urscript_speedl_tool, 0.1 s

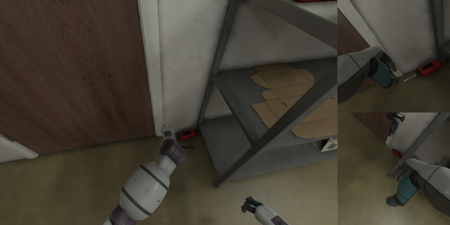R 346 738 22, 0 100 0, -37 0 93, 71, tips 21 13 153, 30 103 154, 6 104 155. L 2 759 415, 0 97 25, 30 24 -92, 22, tips 21 -37 153, 30 -79 155, 6 -79 154. Base. Head -6 52. Camera 940, 0 78 62, 100 0 0

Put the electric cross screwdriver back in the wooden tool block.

speedl(in_tool([0.000, 0.000, 0.000, 0.00, 0.00, 0.00]), a=5) # right
rq_move(103) # right
set_thumb([0.000, 0.000, 0.000]) # right
set_index([0.000, 0.000, 0.000]) # right
set_middle([0.000, 0.000, 0.000]) # right
speedl(in_tool([0.037, -0.021, 0.116, -0.05, -0.10, 0.02]), a=5) # left
rq_move(207) # left
set_thumb([0.000, 0.000, 0.000]) # left
set_index([0.000, 0.000, 0.000]) # left
set_middle([0.000, 0.000, 0.000]) # left
set_base([0.000, 0.000, 0.00])
set_head([0.00, 0.00])
